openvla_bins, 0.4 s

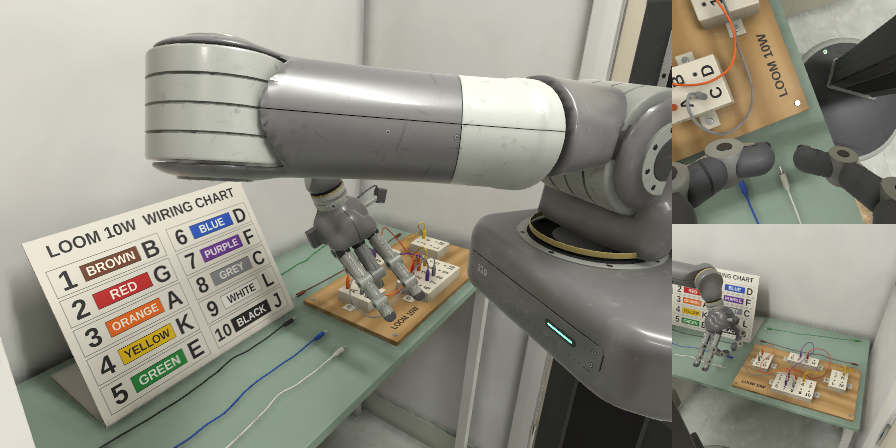R 56 107 877, 35 82 44, 46 26 -85, 14, tips 0 -19 158, 30 125 157, 0 17 160, -30 124 157. Base. Camera 562, 1 -92 -38

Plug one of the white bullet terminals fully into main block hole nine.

91 171 107 150 115 78 22 128 128 128 128 128 128 128 128 128 128 128 128 128 128 128
